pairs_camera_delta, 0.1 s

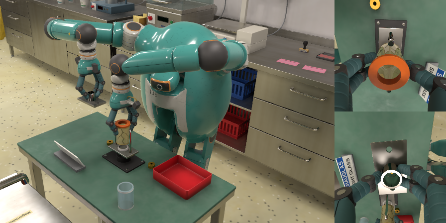R -291 -65 1352, -3 89 46, 68 -32 66, 23, tips 0 -20 145, 12 20 146, -12 19 146. L -157 60 1243, -3 89 46, -69 31 -65, 41, tips 0 29 145, 12 -29 146, -12 -29 146. Base. Camera 763, 3 -89 -46

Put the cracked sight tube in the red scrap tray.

R: position x=+0 y=-1 z=+0 grip=-15 thumb thumb_x=+0 thumb_y=+18 thumb_z=-7 index index_x=+0 index_y=-14 index_z=-5 middle middle_x=+0 middle_y=-13 middle_z=-5 | L: position x=+1 y=-44 z=-22 rotation rx=+0.0 ry=-0.1 rz=+0.0 grip=-15 thumb thumb_x=+0 thumb_y=-16 thumb_z=-4 index index_x=+0 index_y=+13 index_z=-3 middle middle_x=+0 middle_y=+12 middle_z=-3 | base forward=+0 left=+0 turn_left=+0.0
